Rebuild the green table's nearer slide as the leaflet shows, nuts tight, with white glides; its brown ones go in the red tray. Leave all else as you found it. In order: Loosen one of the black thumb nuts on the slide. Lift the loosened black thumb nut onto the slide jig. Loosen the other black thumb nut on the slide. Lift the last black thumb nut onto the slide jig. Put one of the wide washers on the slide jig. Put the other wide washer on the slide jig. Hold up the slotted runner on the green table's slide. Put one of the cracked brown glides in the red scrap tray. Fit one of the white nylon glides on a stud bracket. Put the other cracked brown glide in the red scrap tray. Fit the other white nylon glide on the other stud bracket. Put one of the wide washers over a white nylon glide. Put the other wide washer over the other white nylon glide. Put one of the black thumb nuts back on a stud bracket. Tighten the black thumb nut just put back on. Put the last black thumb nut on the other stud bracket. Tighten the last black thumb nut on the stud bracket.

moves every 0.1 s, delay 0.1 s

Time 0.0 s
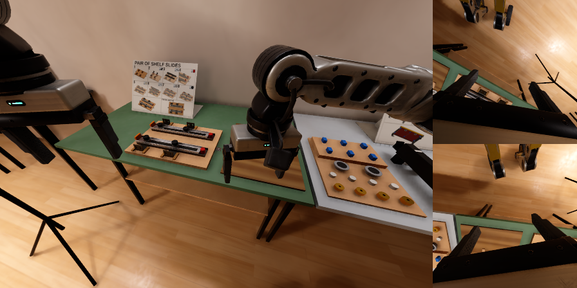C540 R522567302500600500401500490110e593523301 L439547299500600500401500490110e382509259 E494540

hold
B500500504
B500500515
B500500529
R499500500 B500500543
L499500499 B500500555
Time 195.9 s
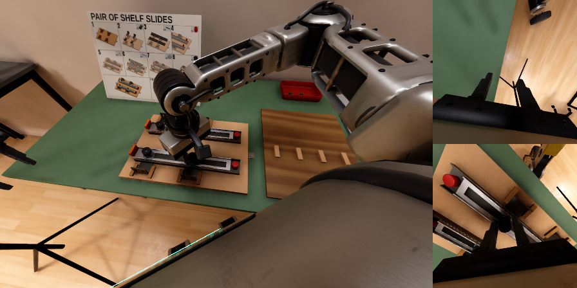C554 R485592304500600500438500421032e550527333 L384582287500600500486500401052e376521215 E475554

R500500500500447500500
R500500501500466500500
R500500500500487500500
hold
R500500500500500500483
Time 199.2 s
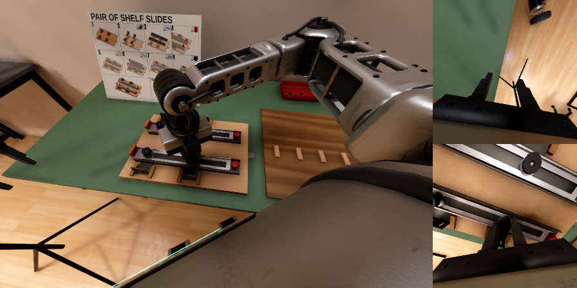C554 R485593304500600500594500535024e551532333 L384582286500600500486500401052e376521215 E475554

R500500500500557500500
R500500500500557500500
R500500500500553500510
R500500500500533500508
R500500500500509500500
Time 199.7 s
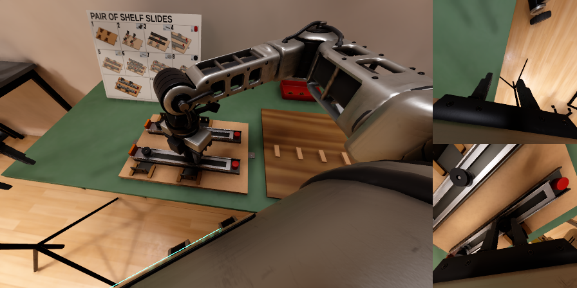C554 R485592304500600500574500433033e551535333 L384582287500600500486500401052e376521215 E475554

R500500500500479500500e499496500
R500500499500456500500
R500500499500445500500
R500500500500443500500
R500500500500443500500
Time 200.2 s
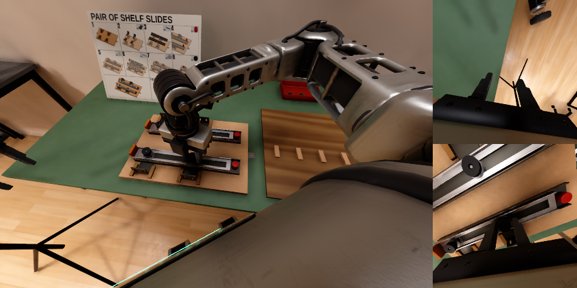C554 R485593304500600500597500475032e551534333 L384582287500600500486500401052e376521215 E475554

R500500500500443500500e501493501
R500500500500443500500
R500500500500443500500
R500500500500443500500
R500500500500443500500
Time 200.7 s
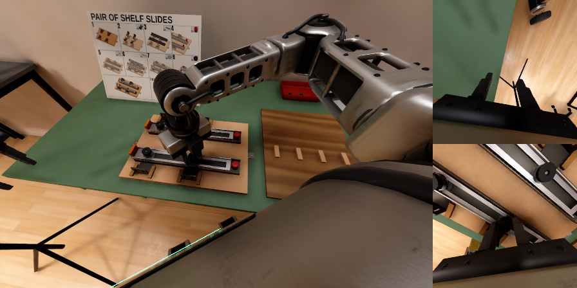C554 R485593304500600500570500572032e551531333 L384582287500600500486500401052e376521215 E475554

R500500500500443500500
R500500500500444500500
R500500500500444500500e499495500
R500500500500443500500
R500500500500443500500
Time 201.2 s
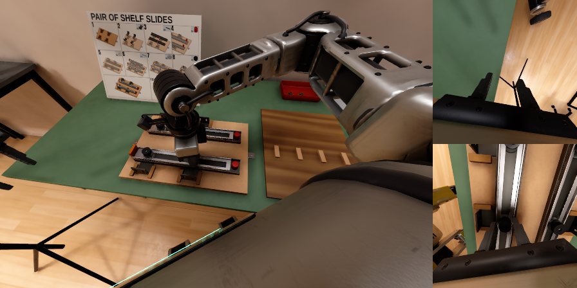C554 R485593304500600500473500596032e550530333 L384582287500600500486500401052e376521215 E475554

R500500500500443500500
R500500500500443500500
R500500500500443500500
R500500500500444500500e500495501
R500500500500444500500
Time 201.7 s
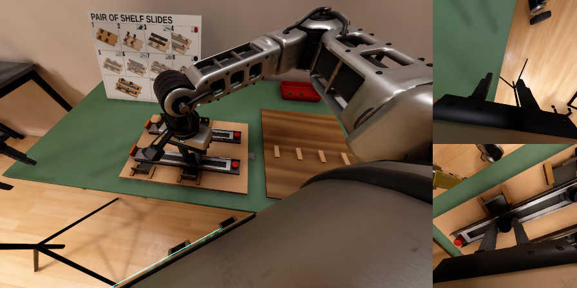C554 R485593304500600500403500524032e550529333 L384582287500600500486500401052e376521215 E475554

R500499500500443500500
R500500500500443500500
R500500500500443500500
R500500500500443499500
R500500501500443500500e500494500
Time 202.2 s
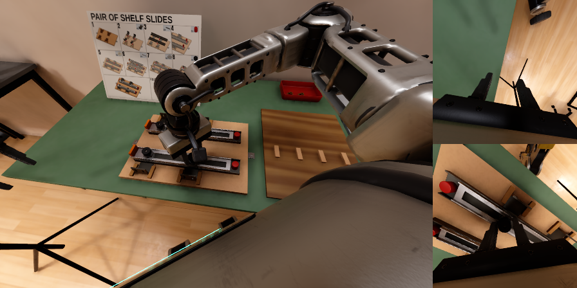C554 R485593304500600500438500421032e550527333 L384582287500600500486500401052e376521215 E475554

R500500500500447500500
R500500500500467500500
R500500500500488500500
R500500500500498500500
R500500500500500500483
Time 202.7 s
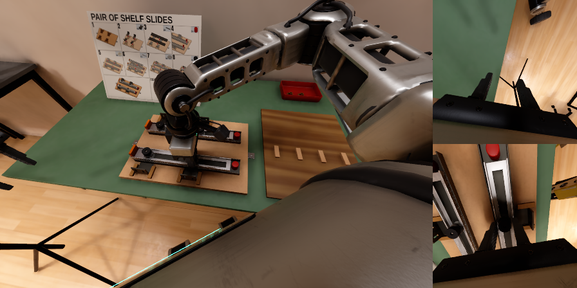C554 R485593304500600500494500400032e550526333 L384582287500600500486500401052e376521215 E475554

hold
hold
hold
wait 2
R500500500500523500500
R500500500500546500500
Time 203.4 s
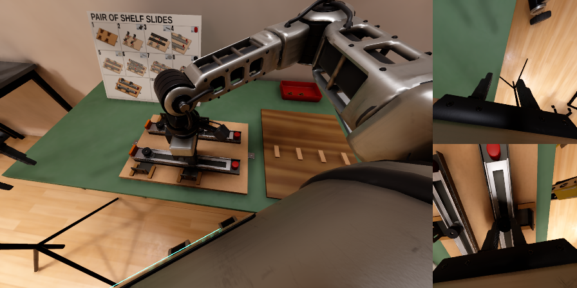C554 R485593304500600500495500400024e550526333 L384582287500600500486500401052e376521215 E475554

R500500500500556500500
R500500500500557500500
R500500500500557500500
R500500500500557500500e500501501
R500500500500557500500
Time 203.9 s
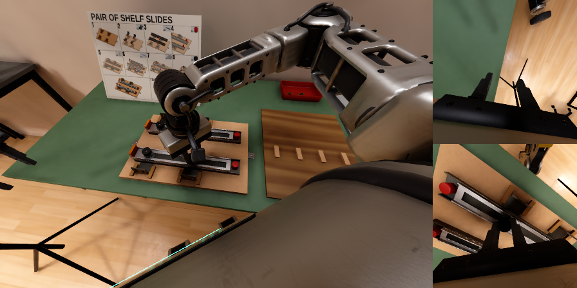C554 R485593304500600500415500447024e550528333 L384582287500600500486500401052e376521215 E475554

R500500500500557500500
R500500500500557500500
R500500500500557500500e499499500
R500500500500557500500
R500500500500556500500
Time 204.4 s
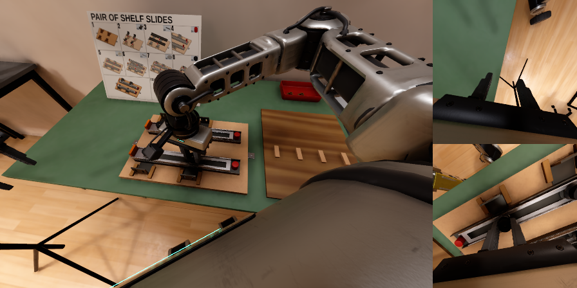C554 R485593304500600500412500547024e550529333 L384582287500600500486500401052e376521215 E475554

R500500500500557500500
R500500500500557500500
R500500500500557500500
R500500500500557500500
R500500500500557500500e500501500
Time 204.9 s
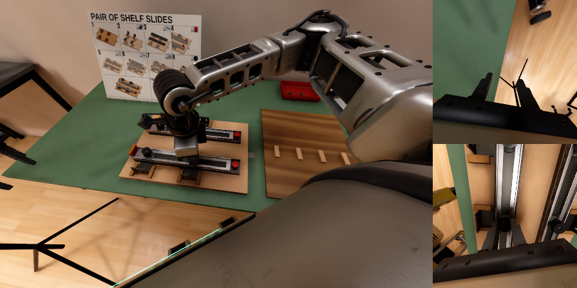C554 R485593304500600500507500600024e550531333 L384582287500600500486500401052e376521215 E475554

R500500500500557500500
R500500500500557500500
R500500500500557500500
R500500500500556500500
R500500500500556500500
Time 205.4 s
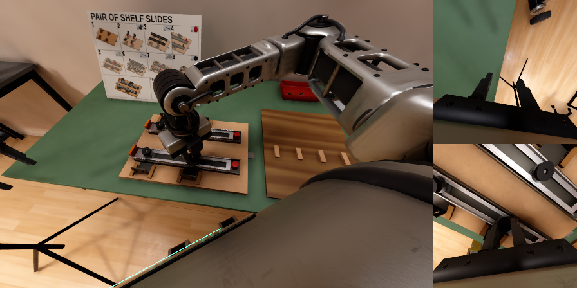C554 R485593304500600500590500544024e551533333 L384582287500600500486500401052e376521215 E475554

R500500500500557500500e501502500
R500500500500557500500
R500500500500557500500
R500500500500553500510
R500500500500534500507
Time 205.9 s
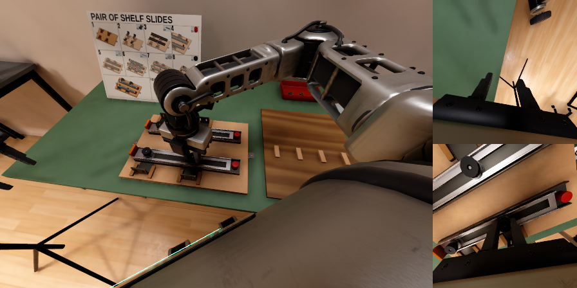C554 R485593304500600500584500445024e551535333 L384582287500600500486500401052e376521215 E475554

R500500500500513500500
hold
R500500500500496500500
R500500500500477500500
R500500500500458500500e500492501
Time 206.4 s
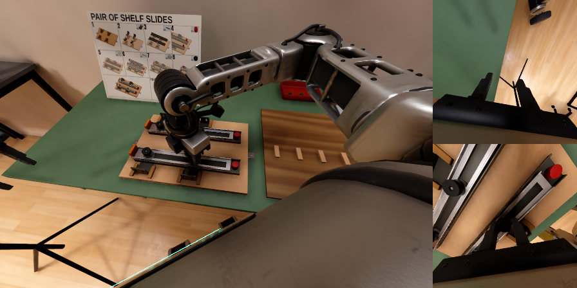C554 R485593304500600500572500431031e551535333 L384582287500600500486500401052e376521215 E475554

R500500500500448500500
R500500500500446500500
R500500500500446500500
R500500500500446500500
R500500500500446500500
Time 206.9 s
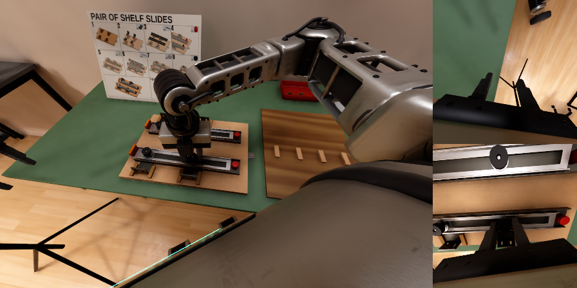C554 R485593304500600500599500513031e551533333 L384582287500600500486500401052e376521215 E475554

R500500500500446500500
R500500500500446500500
R500500500500445500500e501494501
R500500500500445501500
R500500500500446500500
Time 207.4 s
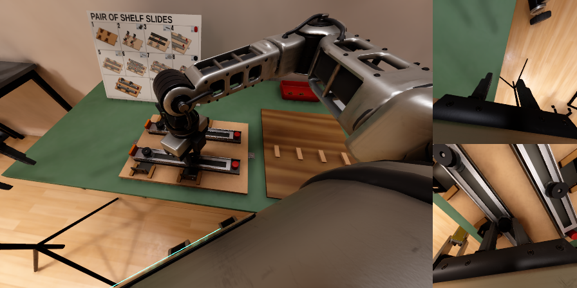C554 R485593304500600500543500590031e550531333 L384582287500600500486500401052e376521215 E475554

R500500500500446500500
R500500500500446500500
R500500500500446500500e499494500
R500500500500446500500
R500500500500446500500
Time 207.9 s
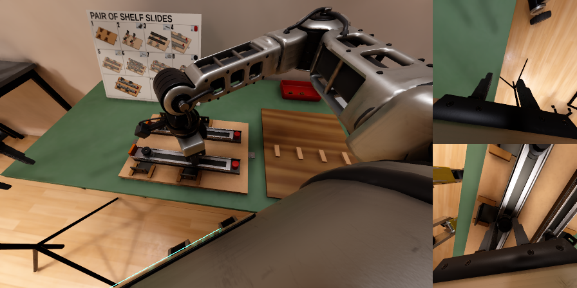C554 R485592304500600500439500579031e550528333 L384581287500600500486500401052e376521215 E475554

R500500500500446500500
R500500500500446500500
R500500500500446500500
R500500500500446500500
R500500500500446500500
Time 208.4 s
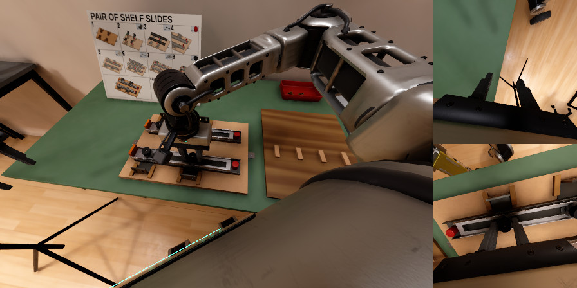C554 R485593304500600500400500492031e550528333 L384582287500600500486500401052e376521215 E475554

R500500500500446500500e500495500
R500500500500446500500
R500500500500446500500
R500500500500449500500
R500500500500468500500
